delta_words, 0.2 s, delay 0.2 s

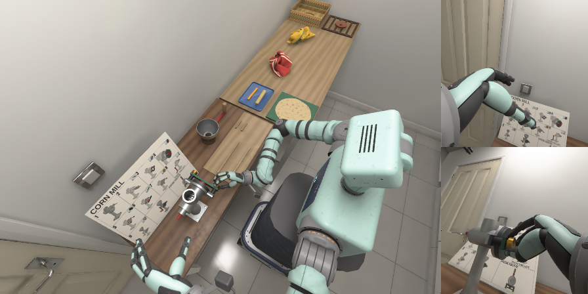R -13 810 289, -84 38 -38, -51 -80 32, 17, tips 9 23 104, 20 53 105, -1 52 105. L -121 467 42, -20 50 84, 97 22 10, 81, tips 13 10 103, 18 -89 104, 3 -89 105. Base. Camera 982, 0 86 51, 100 0 0

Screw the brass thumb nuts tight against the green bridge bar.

R right 1 up 1 away 2 tipnear 12 tipright 19 close 17t513545470i497470482m505484492 L away 1 tipaway 0 B500500500
